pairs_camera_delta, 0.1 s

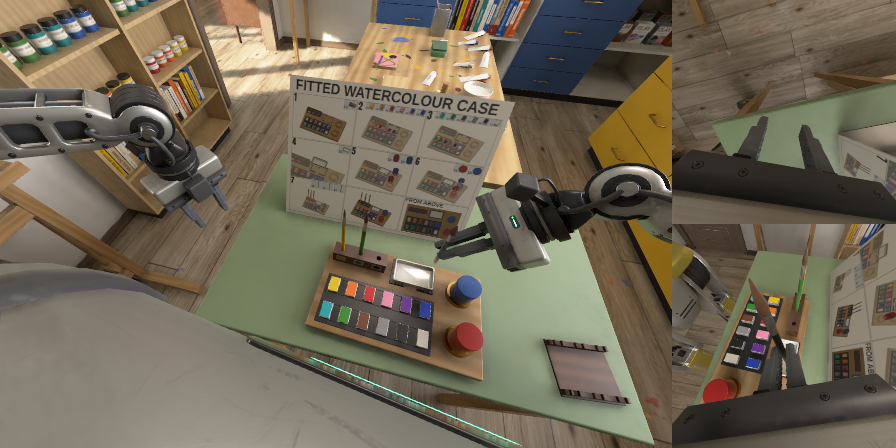R 182 42 414, -69 37 62, -10 -90 42, 7. L -249 -23 495, 0 56 83, 64 -64 43, 44. Base. Head 20 56. Camera 509, 0 -56 -83

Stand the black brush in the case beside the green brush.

R: position x=-43 y=-16 z=+0 rotation rx=-6.0 ry=-2.7 rz=+10.3 grip=+1 | L: position x=+0 y=+0 z=+0 | base forward=+0 left=+0 turn_left=+0.0 | head pan=-0.1 tilt=+0.0
